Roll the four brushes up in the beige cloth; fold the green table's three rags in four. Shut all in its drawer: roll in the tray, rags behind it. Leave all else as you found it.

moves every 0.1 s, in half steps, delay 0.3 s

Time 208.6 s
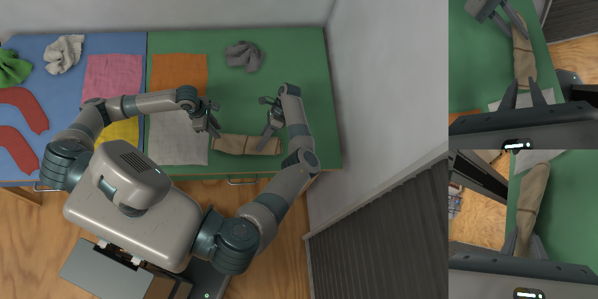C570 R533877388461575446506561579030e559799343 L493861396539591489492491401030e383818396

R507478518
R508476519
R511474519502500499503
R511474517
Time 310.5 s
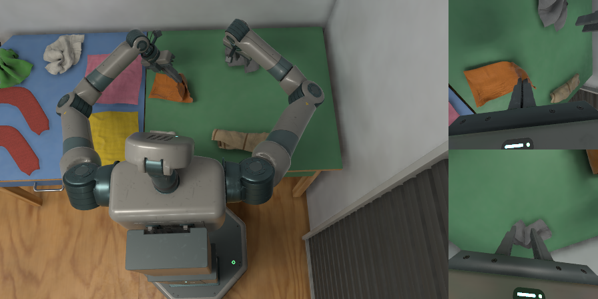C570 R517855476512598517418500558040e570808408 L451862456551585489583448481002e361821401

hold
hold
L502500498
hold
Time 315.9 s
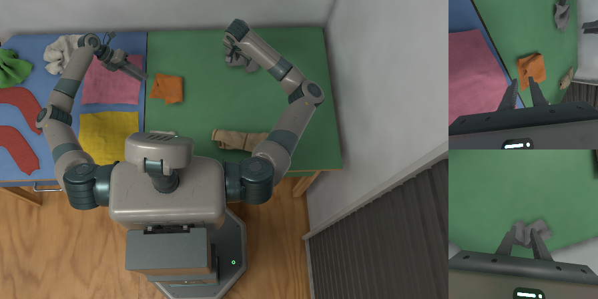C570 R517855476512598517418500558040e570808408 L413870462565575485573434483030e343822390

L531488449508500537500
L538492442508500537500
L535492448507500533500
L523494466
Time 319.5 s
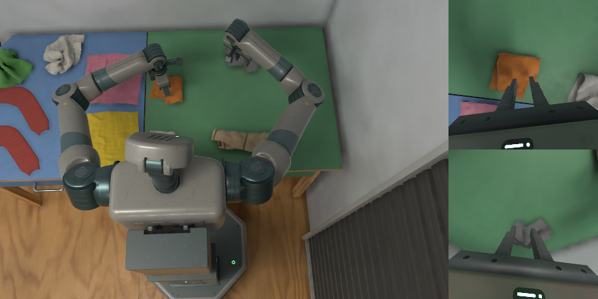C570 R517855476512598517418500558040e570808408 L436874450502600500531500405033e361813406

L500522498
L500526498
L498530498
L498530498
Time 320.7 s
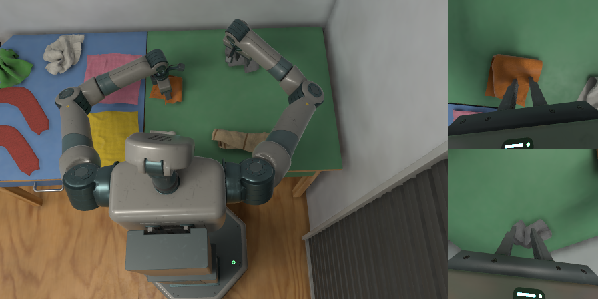C570 R517855476512598517418500558040e570808408 L436882450502600500530500405030e363816405

L498504498502500500496
hold
hold
hold
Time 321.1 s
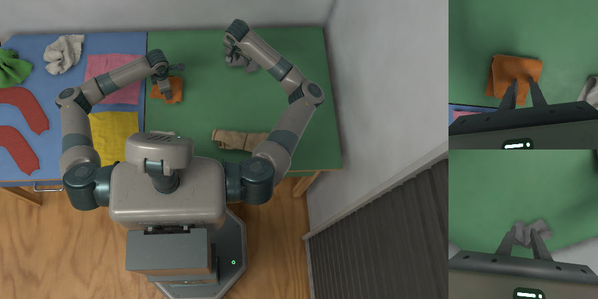C570 R517855476512598517418500558040e570808408 L436882450502600500530500405026e363816405

L498504498500500500493
hold
L498504498500498500494
hold
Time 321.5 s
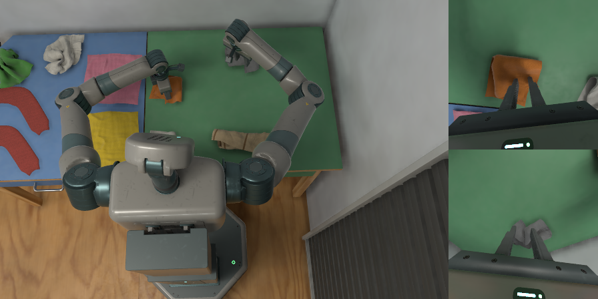C570 R517855476512598517418500558040e570808408 L436882450502600501530500405020e362816405

L498504498500500500495
hold
L498504498500500500497
hold
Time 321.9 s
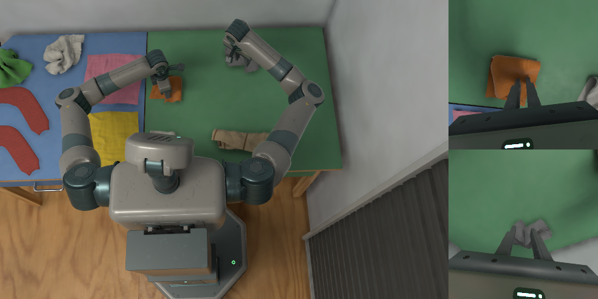C570 R517855476512598517418500558040e570808408 L436882450502600501530500405010e362816405

L498504498500500500497
hold
hold
hold
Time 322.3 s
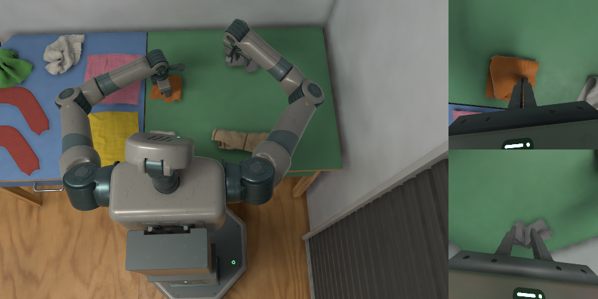C570 R517855476512598517418500558040e570808408 L436882450502600500530500405000e362816405

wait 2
L492504501500504500500
L486504503500510500500
L482504504500516500500
L478504504500518500500
L478504504500518500500
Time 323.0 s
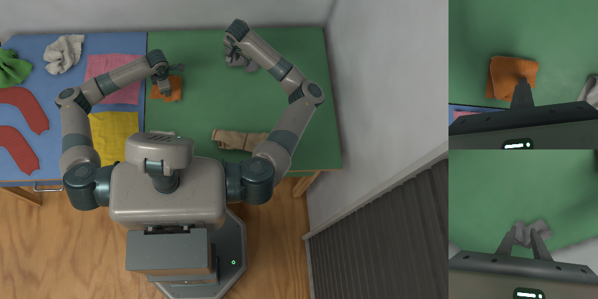C570 R517855476512598517418500558040e570808408 L436882450502600500528500404000e362816405

L479504506500518500500
L480504506500518500500
L480504504500518500500
L484504502
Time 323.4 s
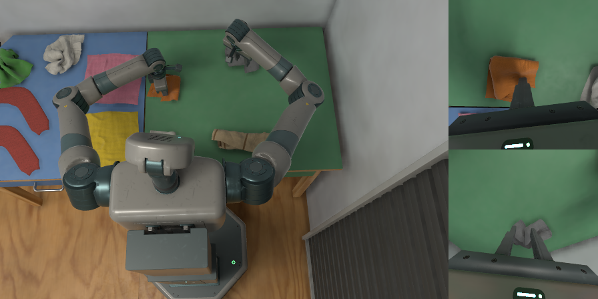C570 R517855476512598517418500558040e570808408 L433882451502600500518500402000e360815404

hold
hold
hold
hold
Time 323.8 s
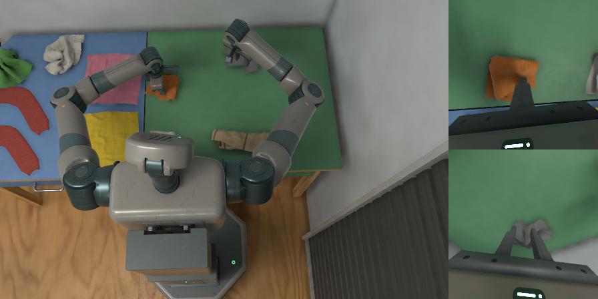C570 R517855476512598517418500558040e570808408 L431882452502600500510500401000e359814404

L507504493500492502500
L517504488500486502500
L524504483500482500500
L524504483500482500500
L519504486500484500500
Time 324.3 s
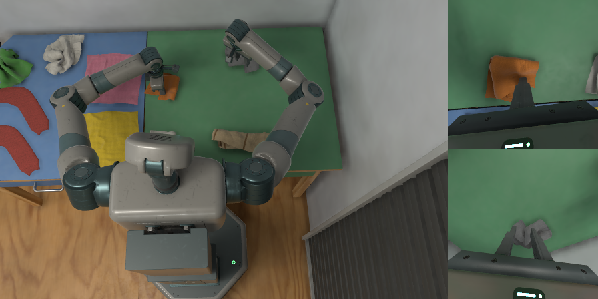C570 R517855476512598517418500558040e570808408 L432882451501600500515500401000e359814404

L515502488500488500500
L509498491
L505494493
L502486496
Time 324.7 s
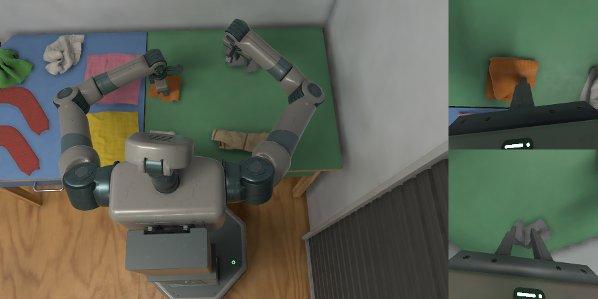C570 R517855476512598517418500558040e570808408 L435882450501600501522500403000e362816405

L500482498500500498511
L498480500
L498484500500496500522
L498488504500494500500
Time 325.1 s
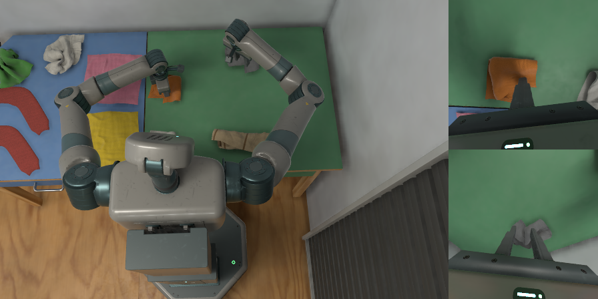C570 R517855476512598517418500558040e570808408 L436881449501600500524500403000e362815405

L497490506500490500533
L495492511500488500500
L493492513500484500519
L491494515500482500500
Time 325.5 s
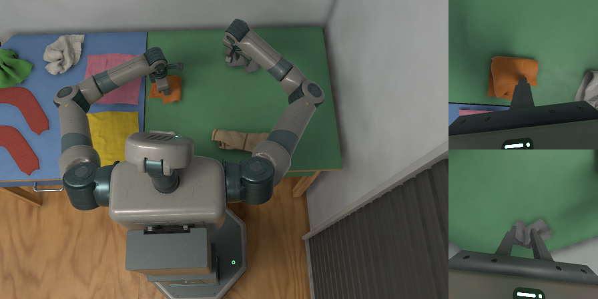C570 R517855476512598517418500558040e570807408 L435879451502600500527500404033e362815405

L492496517500482500500
L493498513500486500500
hold
hold
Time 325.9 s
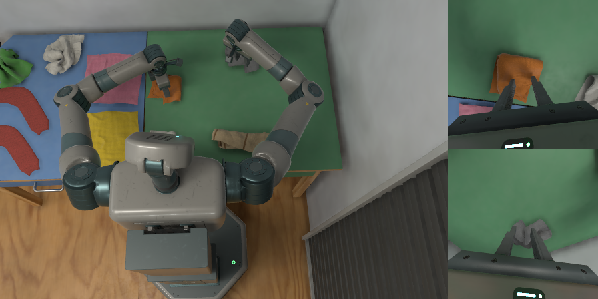C570 R517855476512598517418500558040e570808408 L434878453502600500535500406044e362814406

hold
L498508500
L496518502
L494526503
L494524503
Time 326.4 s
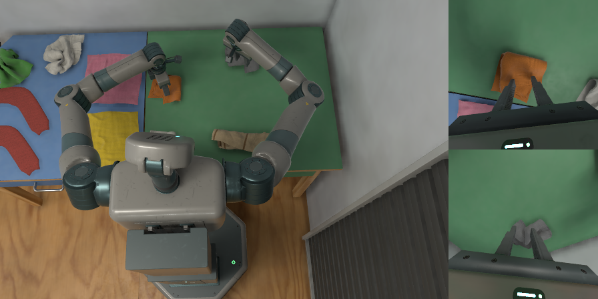C570 R517855476512598517418500558040e570808408 L434878454502600500539500408044e362814406

L496518502
L498512502
hold
hold
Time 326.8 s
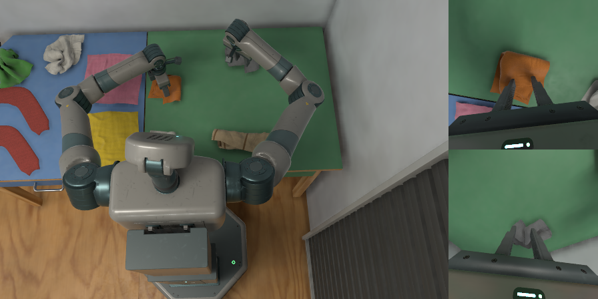C570 R517855476512598517418500558040e570808408 L433882455502600500539500408044e363816405

L498508500502500500493
hold
hold
hold
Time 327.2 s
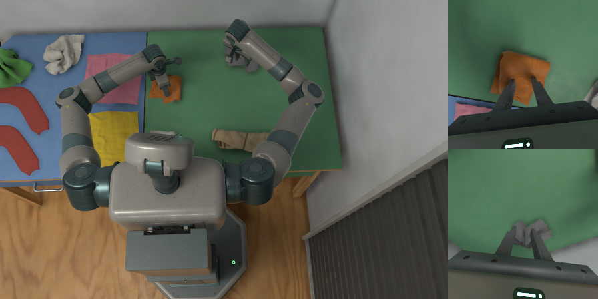C570 R517855476512598518418500558040e570808408 L433882455502600500539499408044e363816405

L498508498500500500493
hold
hold
hold
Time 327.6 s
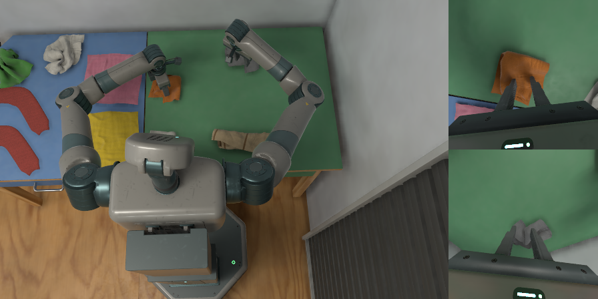C570 R517855476512598517418500558040e570808408 L433882455502600501538500408031e363816405

L498508498500500500495
hold
hold
L498508496
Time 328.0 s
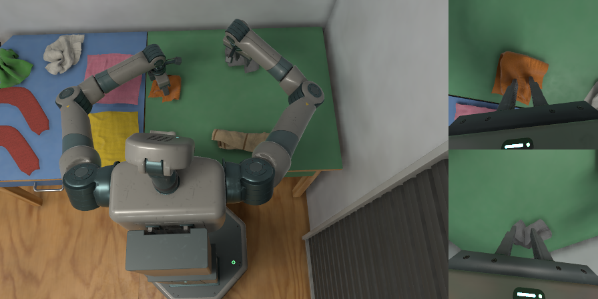C570 R517855476512598517418500558040e570808408 L433882455502600500538500408027e363816405

L498508496502500500493
hold
hold
hold
L498508496500500500494
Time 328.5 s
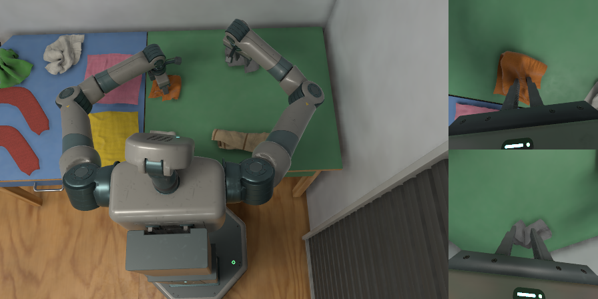C570 R517855476512598517418500558040e570808408 L433882455502600501538500408021e363816405

hold
hold
hold
L498508498500500500494
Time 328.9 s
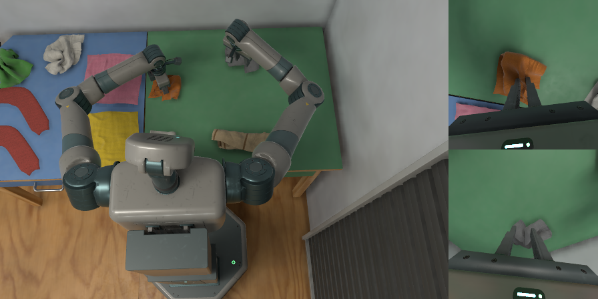C570 R517855476512598517418500558040e570808408 L433882455502600501538500408015e363816405

hold
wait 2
L498508498500500500496
hold
hold
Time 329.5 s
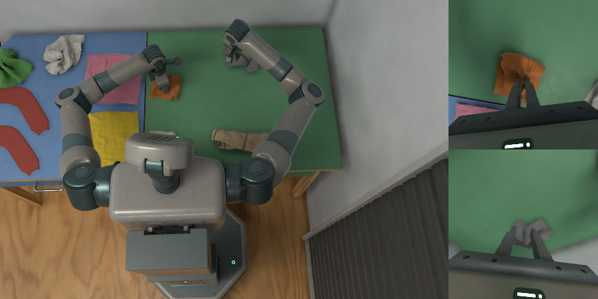C570 R517855476512598517418500558040e570808408 L433882455502600501538500408012e363816405

hold
L498508496500500502497
hold
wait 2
L498508496500500500497
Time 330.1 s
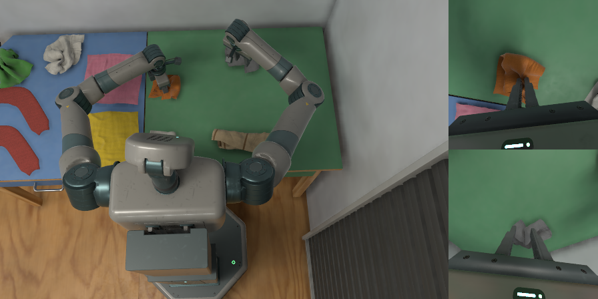C570 R517855476512598517418500558040e570808408 L433882455502600501538500408009e363816405

hold
L498508496500500500497
hold
hold
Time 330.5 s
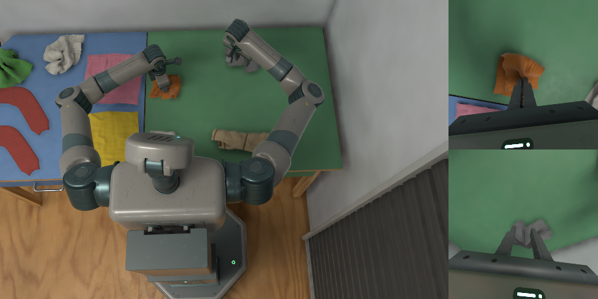C570 R517855476512598517418500558040e570808408 L433882455501600501538501408003e363816405

L498506496
L494502497500502498500
L490494499500506498500
L486488501500510498500
L486480501500512498500
L488476503502512496500
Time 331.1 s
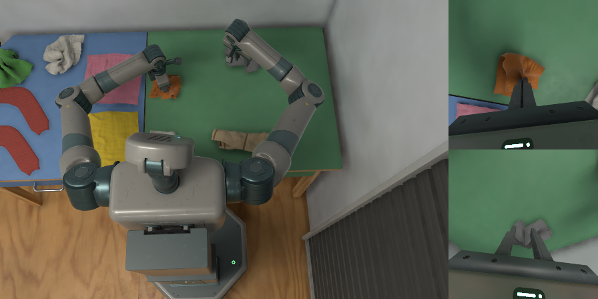C570 R517855476512598517418500558040e570808408 L433882455502600501537500407003e362816405

L488476501502512496500
L488478503502512496500
L488478503500512498500
hold
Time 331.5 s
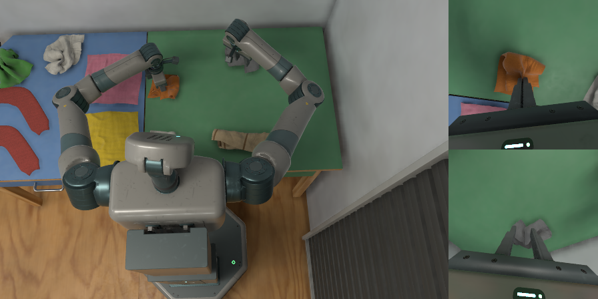C570 R517855476512598517418500558040e570807408 L431879456504600501531500405003e359814404

L494490501
L498496498
hold
hold
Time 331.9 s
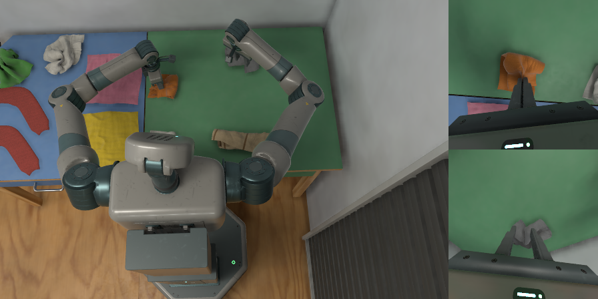C570 R517855476512598517418500558040e570807408 L429877457505600501526500403003e358812405

hold
hold
L502510500500508502500
L502522502500514504500
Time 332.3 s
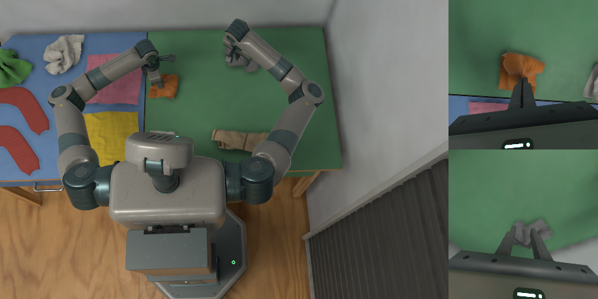C570 R517855476512598517418500558040e570808408 L429876457505600501526500403003e358812405

L504530504501516506500
L504528504500512504500
L502520502
L500514498500504502510
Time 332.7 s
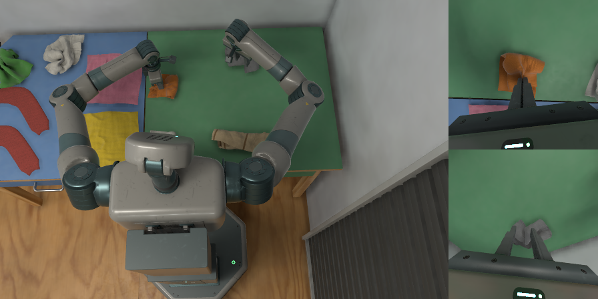C570 R517855476512598517418500558040e570808408 L429879457503600501520500402003e360813405

L500508498500502500509
hold
L500502498500500500500
L500502498500500500511
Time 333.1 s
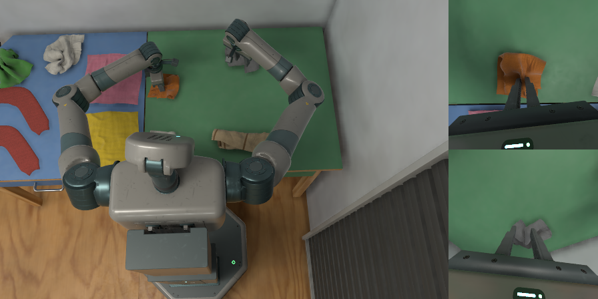C570 R517855476512598517418500558040e570807408 L430882458502600500517500401012e361814405

hold
hold
hold
L498502496500500500512
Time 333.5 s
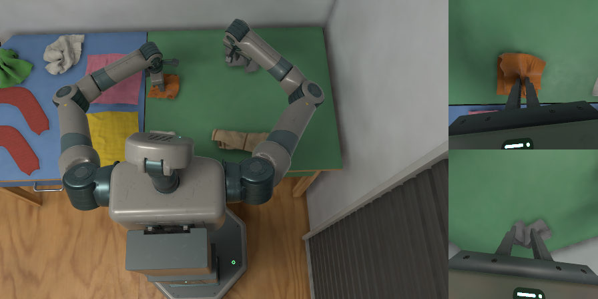C570 R517855476512598517418500558040e570808408 L430882458502600500517500401023e361814405

Le500496504
L498502496500500500512
hold
L500502496
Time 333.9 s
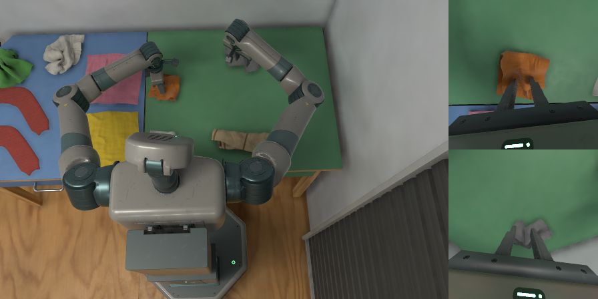C570 R517855476512598517418500558040e570808408 L430882458502600500516500401045e361814405

L499498494500502500500
L499494492500506500500
L499488490500512500500
L501480486500518500500
L500472484500522500500
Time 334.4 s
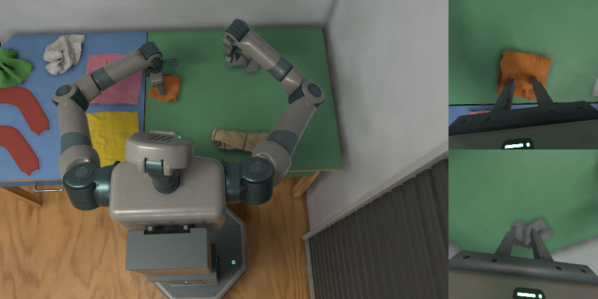C570 R517855476512598517418500558040e570808408 L430882458502600500516500401046e361813406

L500470482500524500500
L499478488500518500500
L499488492
hold
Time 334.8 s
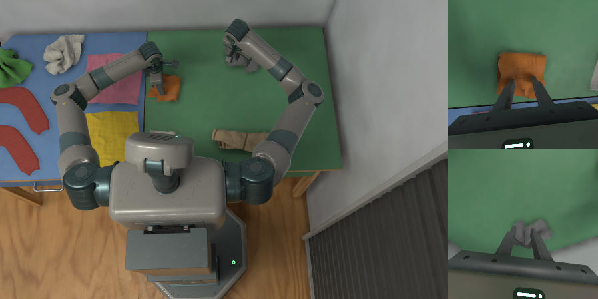C570 R517855476512598517418500558040e570808408 L430879456502600500506500400046e359811406

hold
hold
L498498476502498500494
L494500456506496501500
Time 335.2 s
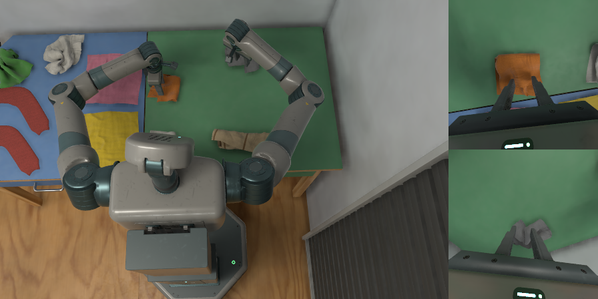C570 R517855476512598517418500558040e570808408 L430877455502600500500500400046e359810406

L492502440508496501492
L490504443508496503500
L493506454504496502494
L495508466502498502500
L498508480
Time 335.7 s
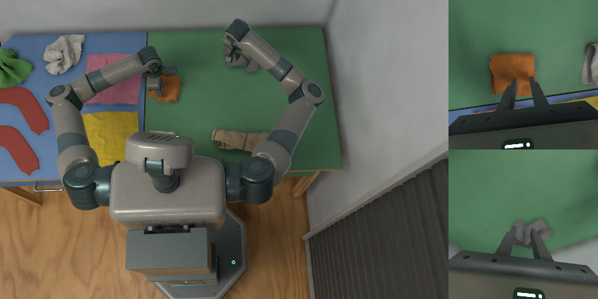C570 R517855476512598517418500558040e570808408 L429878447501600504502504400034e354812403

L499510490
L500514496
L500518498
L500520498
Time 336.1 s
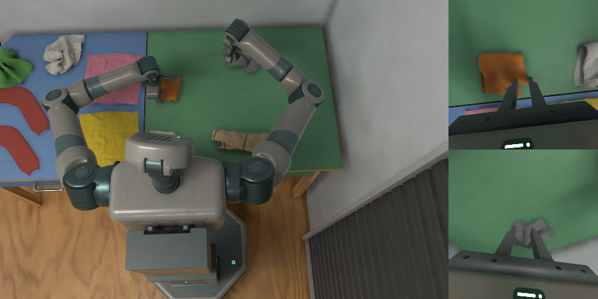C570 R517855476512598517418500558040e570808408 L428879443500600505503505400028e352814401

L500520498
L500514498
hold
hold
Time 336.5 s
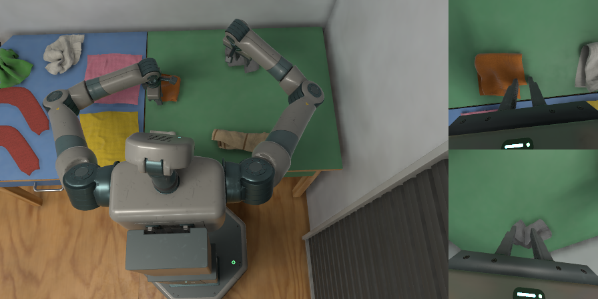C570 R517855476512598517418500558040e570808408 L428882443500600505503505400028e353815401

hold
L498508498500500500497
L498508500
L498508500500500500496
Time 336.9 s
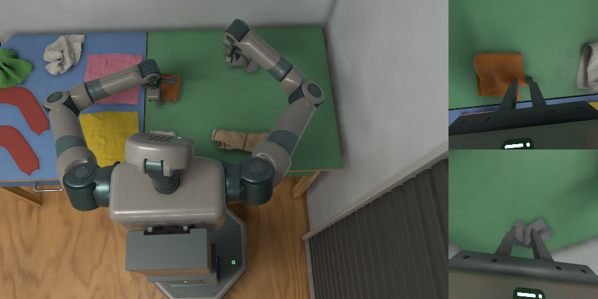C570 R517855476512598517418500558040e570808408 L428883443500600505503505400027e353815401

L498508502500500500493
L498508500500500500495
L498508500500500500493
L498508500
